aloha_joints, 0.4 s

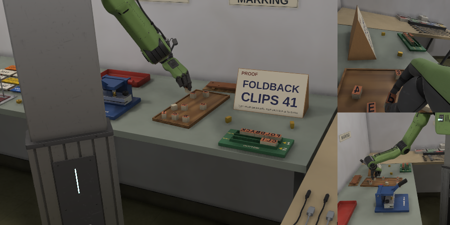R joints 8 31 72 -111 159, 327 -506 71, 7 -32 -94, -97 -25 1, 8, tips 15 30 124, 16 62 125, 7 44 64, -10 42 57. Torso joints 852. Base. Camera -1528 -8 813, 89 -20 -41, -24 -97 -6
[0.140, 0.542, 1.256, -1.931, 2.777, 0.09, 0.015, 0.030, 0.124, 0.016, 0.062, 0.125, 0.007, 0.044, 0.064, -0.010, 0.042, 0.057, 0.852, 0.000, 0.000, 0.000]

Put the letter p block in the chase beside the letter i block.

[0.279, 0.557, 1.121, -1.973, 2.798, 0.00, 0.016, 0.040, 0.121, 0.017, 0.051, 0.122, 0.007, 0.045, 0.063, -0.010, 0.043, 0.056, 0.852, 0.000, 0.000, 0.000]
